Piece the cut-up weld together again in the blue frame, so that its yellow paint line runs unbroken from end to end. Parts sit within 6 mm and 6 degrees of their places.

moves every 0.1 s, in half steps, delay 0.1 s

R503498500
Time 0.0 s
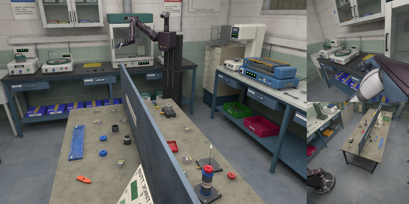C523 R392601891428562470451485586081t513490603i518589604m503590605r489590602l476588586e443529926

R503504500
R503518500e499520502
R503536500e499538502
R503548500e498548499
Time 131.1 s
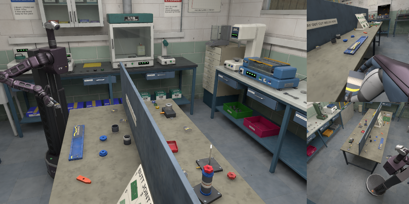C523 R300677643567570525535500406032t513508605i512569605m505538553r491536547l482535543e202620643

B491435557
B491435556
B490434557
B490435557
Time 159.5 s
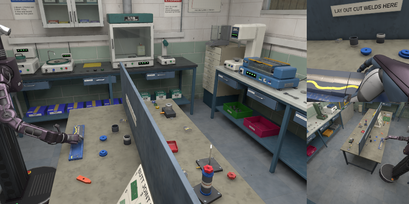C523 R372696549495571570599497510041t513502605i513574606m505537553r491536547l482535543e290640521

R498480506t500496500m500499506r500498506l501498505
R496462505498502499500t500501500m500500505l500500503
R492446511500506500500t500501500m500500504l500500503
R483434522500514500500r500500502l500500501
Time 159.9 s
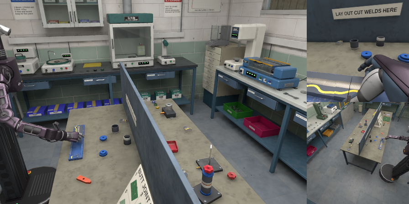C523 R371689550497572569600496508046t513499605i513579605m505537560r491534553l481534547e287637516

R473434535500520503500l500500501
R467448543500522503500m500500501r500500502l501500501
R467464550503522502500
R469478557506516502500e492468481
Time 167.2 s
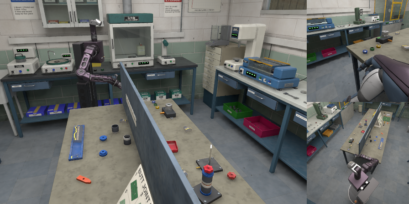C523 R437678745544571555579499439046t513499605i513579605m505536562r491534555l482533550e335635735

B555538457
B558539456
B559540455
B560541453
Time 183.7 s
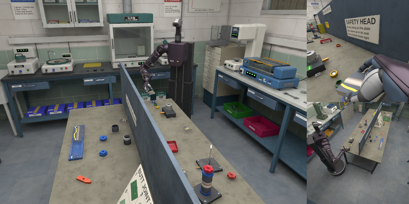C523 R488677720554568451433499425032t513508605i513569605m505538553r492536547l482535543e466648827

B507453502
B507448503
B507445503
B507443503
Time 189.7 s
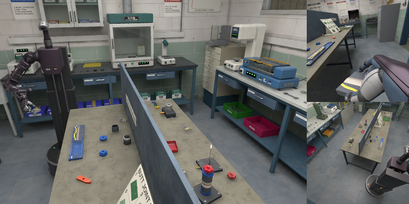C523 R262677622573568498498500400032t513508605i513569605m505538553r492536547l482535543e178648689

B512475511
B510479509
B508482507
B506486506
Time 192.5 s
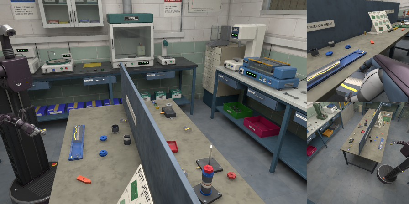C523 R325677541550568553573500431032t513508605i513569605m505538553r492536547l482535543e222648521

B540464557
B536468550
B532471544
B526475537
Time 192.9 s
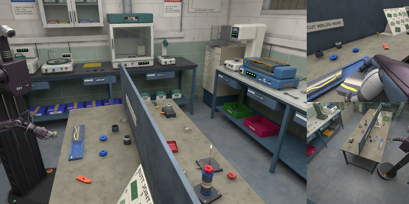C523 R345677534541568561583500444032t513508605i513569605m505538553r492536547l482535543e246648500

B521480531
B515485523
B510490515
B505496506
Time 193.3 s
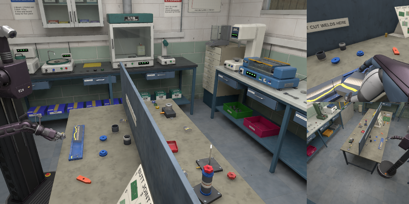C523 R356677533536568564587500451032t513508605i513569605m505538553r492536547l482535543e257648491

hold
hold
hold
hold
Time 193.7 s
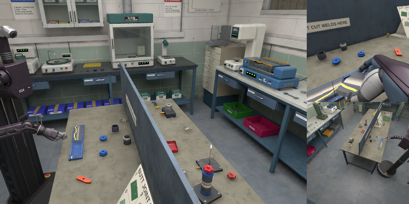C523 R357677533535568564588500452032t513508605i513569605m505538553r492536547l482535543e258648490

hold
hold
hold
R506494505500492500500
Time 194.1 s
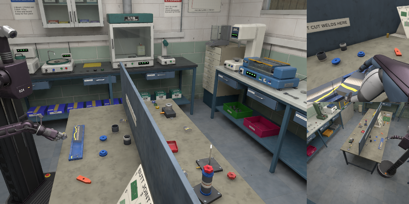C523 R357677532535568564588500452032t513508605i513569605m505538553r492536547l482535543e258648490

R512490507502484501500
R521490506500476503500
R527494508502470504500
R533498510502466504500
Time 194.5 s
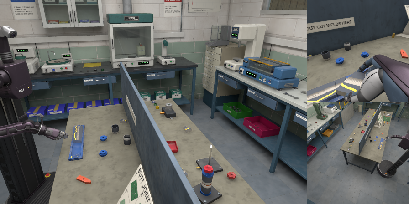C523 R359676534526568568593501463032t513508605i513569605m505538553r492536547l482535543e266642484

R534502511502464504500
R534504511501462506500
R536508509501462506500
R536512509500460503500
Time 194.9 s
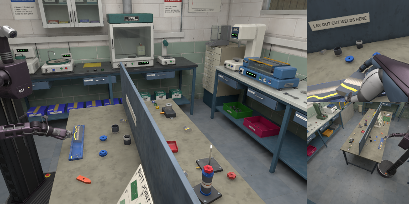C523 R366677536506568573599505488032t513508605i513569605m505538553r492536547l482535543e281634480

R535518514500460503500
R534526515500462503500
R531534516500464503500
R522540511500472503500t501521497
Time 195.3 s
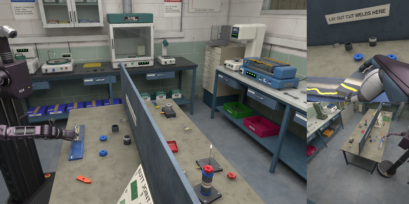C523 R372682538484567572599507515032t513508605i513569605m505538553r492536547l482535543e295638488

R513544510500482503500
R504540505
R500528503
R497516500
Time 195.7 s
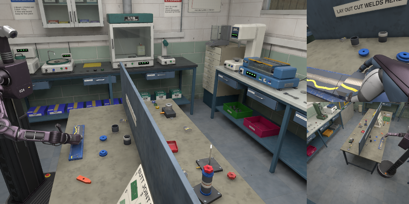C523 R374690539475566570596509526032t512509605i513569605m505538553r492536547l482535543e300642494

R497508500498500499500
R499502502
hold
hold
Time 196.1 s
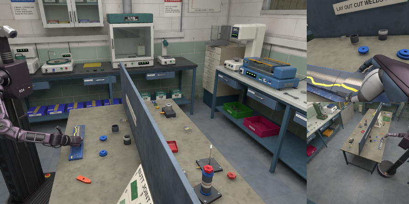C523 R374692539475567570596508526032t512509605i513569605m505538553r492536547l482535543e300642495

hold
hold
hold
R496498502t503521497
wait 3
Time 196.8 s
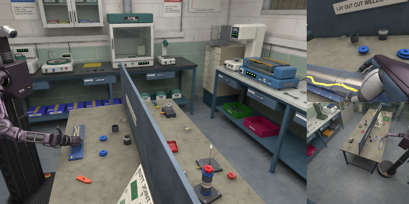C523 R374692539475567570596508526032t512509605i513569605m505538553r492536547l482535543e300642495

hold
R499500504502502501500
R500502507502504501500
R500504507
R499506504
hold
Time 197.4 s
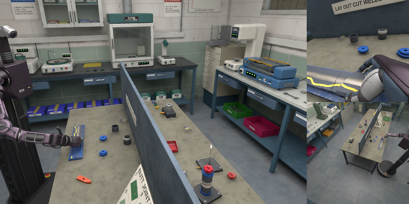C523 R374693540476566571597509524032t512509605i513569605m505538553r492536547l482535543e300643496

R500502503501500498500
R499500504502500494500t504521497
R496502505503500490500
R495502504501500488500
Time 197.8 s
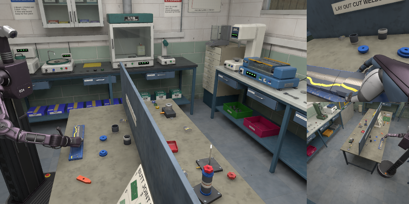C523 R374694540478566572597506524032t513508605i513569605m505538553r492536547l482535543e299644496

R495502504
R498504503500500497500
R498504503
hold
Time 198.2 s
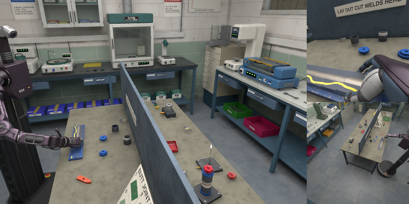C523 R374695540481567572597502524032t513508605i513569605m505538553r492536547l482535543e298645497

hold
R499498502
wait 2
Rt501511499i500489499
Rt500501500i500500501
Rt500498500i500502500
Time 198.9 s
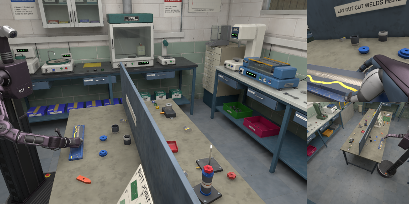C523 R374696540481567572597502524033t513508605i513569605m505538553r492536547l482535543e298645497

Rt500496500i500504500
R499500502t501496500
hold
R499494502t500494500i500506500m500499504r500498502l500500501
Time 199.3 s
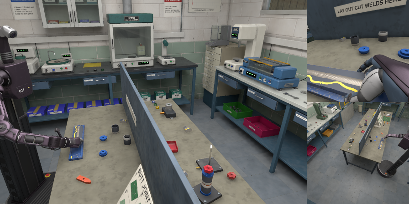C523 R374696540481567572597502524039t513504605i513573606m505538553r492536547l482535543e298645497

R499480502m500498506r500498505l501498505
R498464503m500499507r500498505l500499503e495482476
R496448505t500499500m500500505l501498503e491476468
R487434508m500501504l500499503e482470461
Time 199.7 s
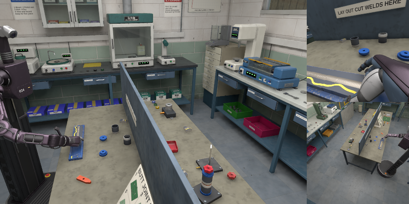C523 R374691540481567572597502524046t513499605i513579606m505536559r492534552l482533546e297642493

R470418513501500498500r500500502l501499503e471464453
R453414519l500500502
R435422526r500500502l500500501
R423438532l500500501
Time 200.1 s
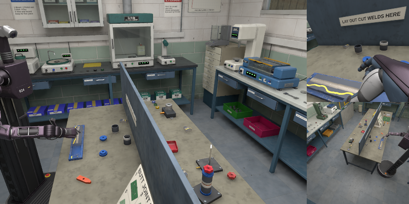C523 R367675543482567572597501524046t513499605i513579606m505537562r492533554l482532549e289635483

R414450538501502498500r500500502
R414464538
R418476536
R433484529
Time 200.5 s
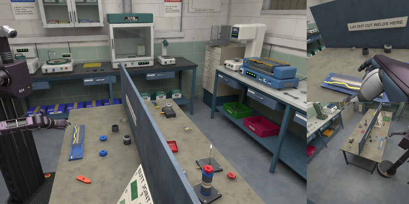C523 R350666549483567572597500523046t513499605i513579606m505537562r492533555l482532550e278628476

R452492524
R471498515502500501500
R487500508
hold
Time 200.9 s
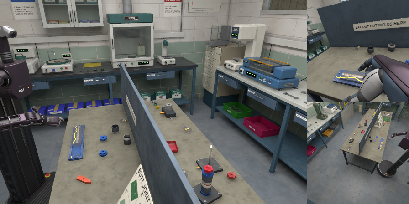C523 R341664553483567573597500522046t513499605i513579606m505537562r492533556l482532550e274627474

hold
hold
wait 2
R502500504
hold
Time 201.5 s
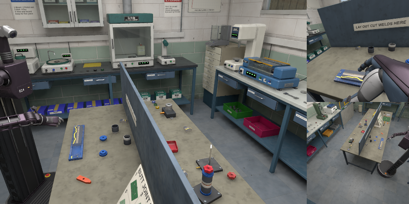C523 R341665553483566573597500523046t513499605i513579606m505537562r492533556l482532550e274627474

hold
hold
B499502499
B496508498
B492516496
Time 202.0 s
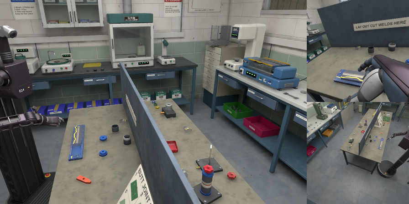C523 R341665553483566573597500522046t513499605i513579606m505537562r492533556l482532550e274627476

B488525493
B484533491
B481540489
B478547487
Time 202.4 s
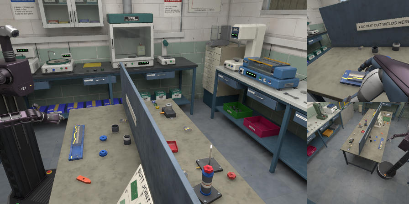C523 R337665566485566573598500520046t513499605i513579606m505537562r492533556l482532550e268627490

B476552486
B473555485
B471560484
R498500503 B471562483
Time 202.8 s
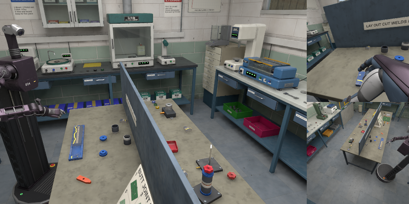C523 R330665589488566574599500516046t513499605i513579606m505537562r492533556l482532550e258627515

B471563483
B470563483
B470562483
B472560483
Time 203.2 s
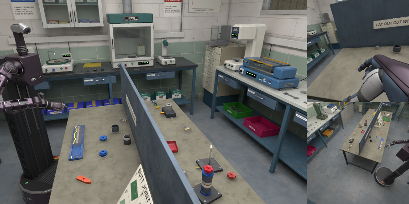C523 R324665614492566574599500510046t513499605i513579606m505537562r492533556l482532550e248627545

B474555485
B476551486
B479545488
B482539489
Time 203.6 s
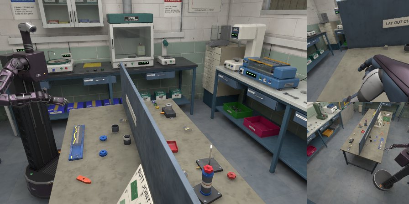C523 R320665636495566575600500506046t513499605i513579606m505537562r492533556l482532550e241627569

B485531492
B488523494
B492515496
hold
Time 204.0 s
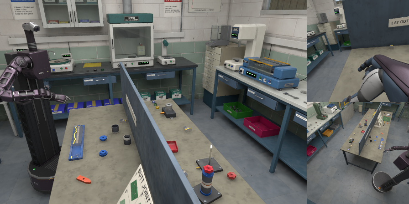C523 R319665646497567575600500504046t513499605i513579606m505537562r492533556l482532550e238627581

B500505498
B501511495
B501521491
B502530488
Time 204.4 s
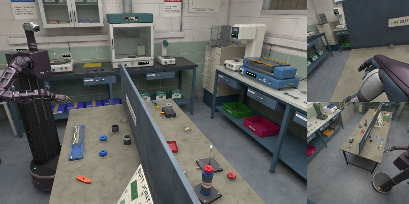C523 R320665648498566575600500503046t513499605i513579606m505537562r492533556l482532550e239627586

B503539484
B503547481
B503553478
B504559476
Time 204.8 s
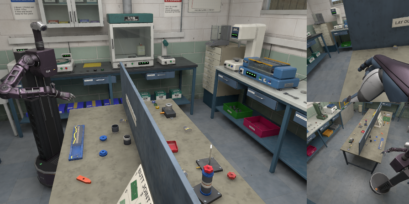C523 R326665662502566575600500497046t513499605i513579606m505537562r492533556l482532550e242627603

B505564474
B505567472
B505569471
B505569471
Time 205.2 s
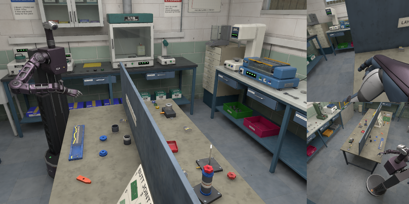C523 R337665680508566574599500489046t513499605i513579606m505537562r492533556l482532550e248627628

R500500500 B505570471
B505569472
B505566473
B505562474
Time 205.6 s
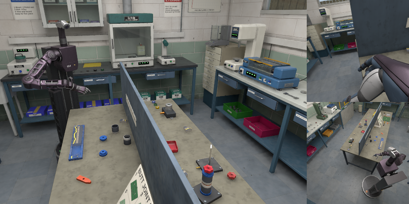C523 R350665698514566573598500481046t513499605i513579606m505537562r492533556l482532550e257627654

B504556476
B503550479
B503545482
B502537485
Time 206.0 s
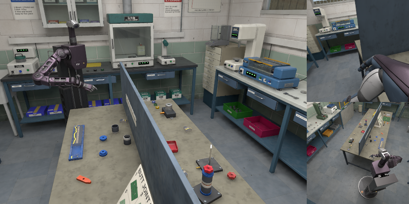C523 R361665711519566572597500474046t513499605i513579606m505537562r492533556l482532550e265627673

B502529488
B501519492
B501510496
B501505498
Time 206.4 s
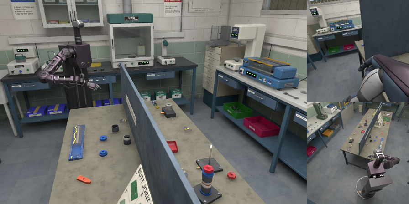C523 R366665716521566572596500472046t513499605i513579606m505537562r492533556l482532550e268627681

B502508498
B504516496
B507526494
B510535491
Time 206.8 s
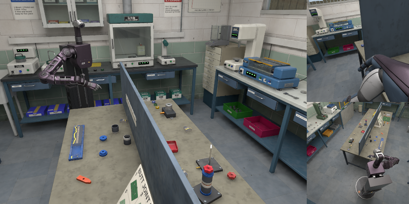C523 R370665718522566572596500471046t513499605i513579606m505537562r492533556l482532550e273627685

B512543489
B514549487
B516554486
B518560484
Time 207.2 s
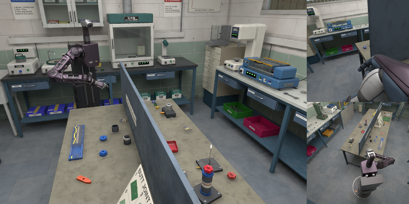C523 R386665727525566571594500467046t513499605i513579606m505537562r492533556l482532550e288627697

B518564483
B519566483
B520567482
B520568482
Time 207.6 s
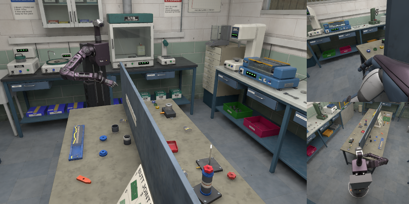C523 R408665739528566569593500462046t513499605i513579606m505537562r492533556l482532550e308627713

B519566482
B519564483
B518562484
B516557485
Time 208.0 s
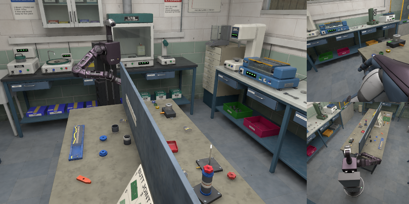C523 R431665748532566568591500458046t513499605i513579606m505537562r492533556l482532550e329627728

B514550487
B513544488
B511537490
B508530492
